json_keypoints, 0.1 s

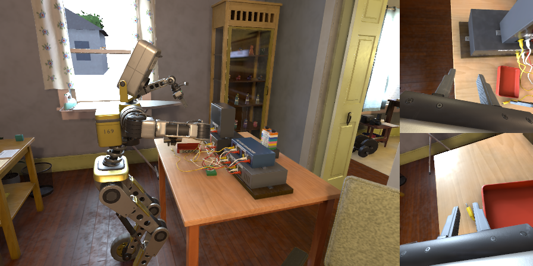R 296 177 851, 8 70 -71, 99 -11 0, 28. L 460 407 1052, 48 -15 -87, -31 -95 0, 45. Base. Camera -33 -1261 1409, 33 89 -31, 94 -34 2
{"right": {"points": [286.8, 92.7, 935.9, 272.6, 179.4, 850.8, 319.9, 174.2, 850.9]}, "left": {"points": [403.3, 425.4, 1156.3, 450.6, 376.2, 1052.4, 470.3, 437.8, 1052.4]}, "base": [0.0, 0.0, 0.000]}

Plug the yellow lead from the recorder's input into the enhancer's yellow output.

{"right": {"points": [281.4, 96.8, 920.6, 278.8, 183.1, 835.1, 316.7, 175.7, 835.2]}, "base": [0.2, 0.0, 0.000]}
